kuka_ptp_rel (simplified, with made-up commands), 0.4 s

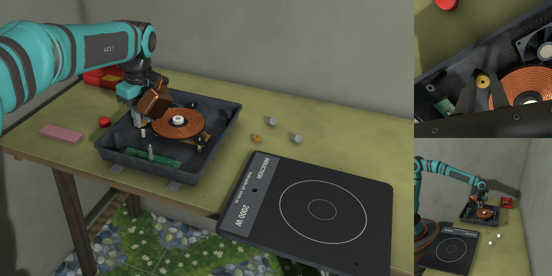R joints -31 12 95 0 72 114, 671 366 54, 0 0 -100, 99 11 0, 22. Base. Camera 175 -365 639, 57 56 -59, 71 -70 1

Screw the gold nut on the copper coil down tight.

PTP_REL {A1 -0.03, A2 -0.02, A3 0.04, A4 -0.04, A5 -0.10, A6 15.56}
GRIP(0.1)
